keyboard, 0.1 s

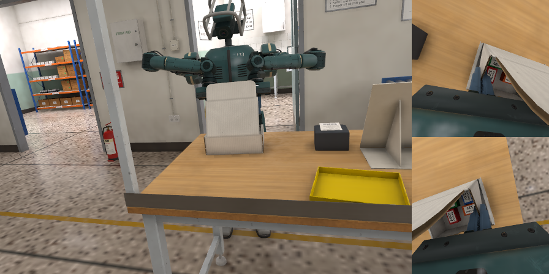R -9 256 1214, -7 92 -39, -95 5 30, 2. L 189 259 1167, -7 92 -38, -99 -2 12, 2. Base. Camera 414, -3 28 96, 99 11 0

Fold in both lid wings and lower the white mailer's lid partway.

R> d1 f5 w4 k3 j1 x2 L> d1 f5 w4 k3 j1 x2
